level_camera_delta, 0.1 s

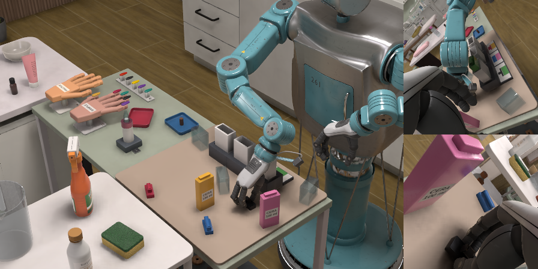R 92 1252 1459, -8 99 10, -79 0 -62, 19, tips 15 30 124, 21 64 125, 4 64 125. L 318 1061 1397, 0 100 0, 83 0 -56, 46, tips 15 -16 124, 21 -77 125, 4 -77 126. Base. Camera 1279, -2 57 82, 100 3 0

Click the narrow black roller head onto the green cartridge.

R500500500500500500484t502523492i499485495m500492497 L500500500500500500499t500500500i500500500m500501500 B500500500
